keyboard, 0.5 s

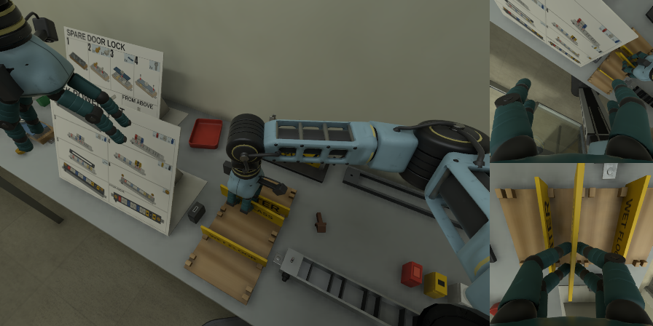R 2 513 282, 0 100 0, -46 0 -89, 0, tips 19 -5 130, 19 11 130, -19 8 131, -19 -8 130. L -256 246 252, 0 100 0, 99 0 12, 112, tips 19 66 131, 19 -66 131, -19 -66 131, -19 66 131. Base. Head -7 52. Camera 598, 0 79 61, 100 0 0

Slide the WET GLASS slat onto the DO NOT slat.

R> d47 r83 w64 j1 x1 thumb 0 -1 1
